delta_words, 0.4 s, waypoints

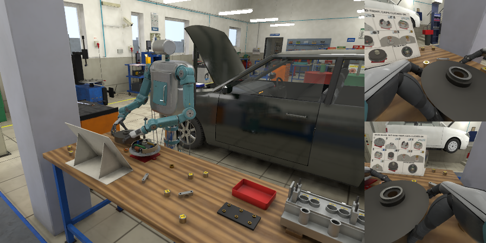R -493 669 1742, 39 78 -48, -75 -3 -67, 96, tips 13 -16 122, 24 108 123, 6 107 126. L -386 671 1614, -46 75 48, 75 3 66, 96, tips 13 24 118, 24 -106 124, 7 -107 125. Base. Camera 715, 0 31 95, 100 -1 0

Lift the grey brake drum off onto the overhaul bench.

R right 11 down 13 near 13 tipnear 2 cw 1 tipright 1 close 3t529535504i507490502m500500500 L left 11 down 15 away 16 tipaway 1 tipleft 1t525462508i504534505m500500500 B500500500
